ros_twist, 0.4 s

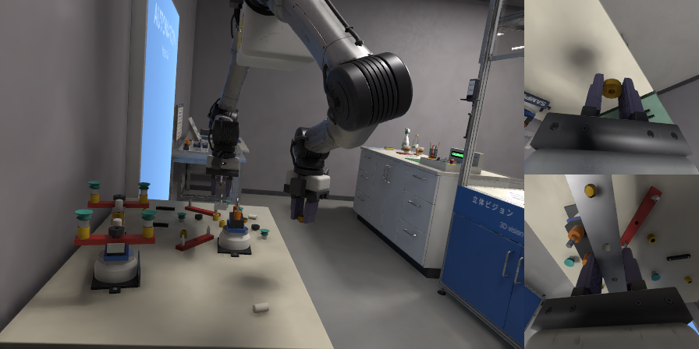R 104 -60 171, 0 5 -100, 100 -1 0, 32. L -89 195 186, 0 0 -100, -68 73 0, 25. Base. Camera 134 1086 439, -13 -98 -18, -99 11 10

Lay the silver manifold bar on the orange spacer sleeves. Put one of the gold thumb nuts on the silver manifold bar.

right_twist: {linear: {x: -0.007, y: 0.001, z: 0.003}, angular: {x: 0.00, y: 0.00, z: 0.02}}
right_gripper: {position: 0.001}
left_twist: {linear: {x: -0.001, y: 0.011, z: 0.007}, angular: {x: 0.01, y: -0.01, z: 0.06}}
left_gripper: {position: 0.001}
cmd_vel: {linear: {x: 0.000, y: 0.000}, angular: {z: 0.000}}
